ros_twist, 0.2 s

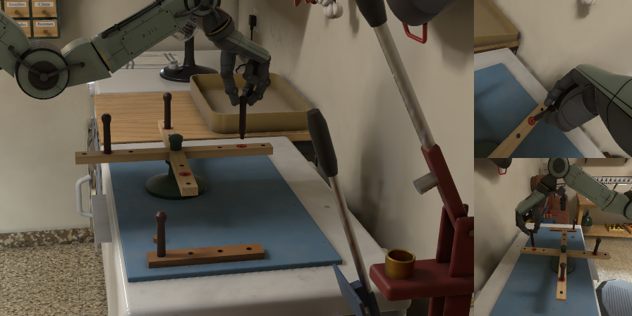R 744 280 220, 0 0 -100, 86 51 0, 11, tips 20 40 149, 31 68 150, 8 71 150, -14 52 67. Base. Camera 758 -1337 681, -1 94 -35, 100 2 3

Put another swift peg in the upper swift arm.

twist: {linear: {x: -0.003, y: 0.002, z: -0.044}, angular: {x: 0.00, y: 0.00, z: 0.00}}
gripper: {position: 0.000}
thumb: {thumb_x: 0.000, thumb_y: 0.000, thumb_z: 0.000}
index: {index_x: 0.000, index_y: 0.000, index_z: 0.000}
middle: {middle_x: 0.000, middle_y: 0.000, middle_z: 0.000}
ring: {ring_x: 0.000, ring_y: 0.000, ring_z: 0.000}
cmd_vel: {linear: {x: 0.000, y: 0.000}, angular: {z: 0.00}}
